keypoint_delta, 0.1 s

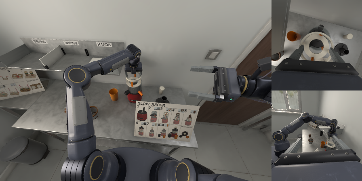R 213 250 270, -92 16 36, 33 -19 92, 110. L -17 487 584, -2 96 26, 100 0 6, 91. Base. Head 6 48. Camera 1597, 0 75 66, 100 0 0

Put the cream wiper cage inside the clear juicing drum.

R500500500501500500501500500 L509513529503500510490500494 B500500500
